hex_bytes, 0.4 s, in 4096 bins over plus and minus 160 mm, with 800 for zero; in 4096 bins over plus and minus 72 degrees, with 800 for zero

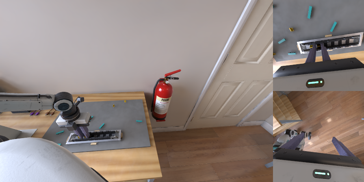R 463 268 -53, 0 100 0, 85 0 -52, 128. L -288 522 279, 0 100 0, 100 0 7, 21. Base. Head 31 37. Camera 562, 0 60 80, 100 0 0

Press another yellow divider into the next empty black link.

80080080080080080000085E78C6AB8018038C0CC0800800800800800
